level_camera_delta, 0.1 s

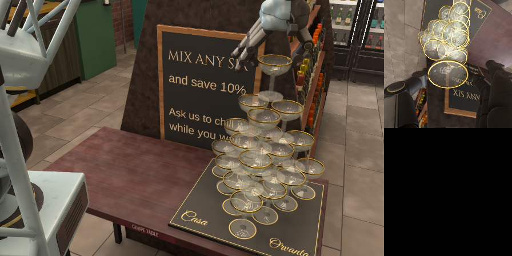R 225 263 864, 2 96 28, -100 1 6, 78, tips 0 -53 176, 30 95 176, 0 49 178, -30 103 174. Base. Camera 721, 1 48 88, 100 -2 0

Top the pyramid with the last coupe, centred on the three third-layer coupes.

R500517501500500500485t500511499i500500500m500482498r500506496 B500500500
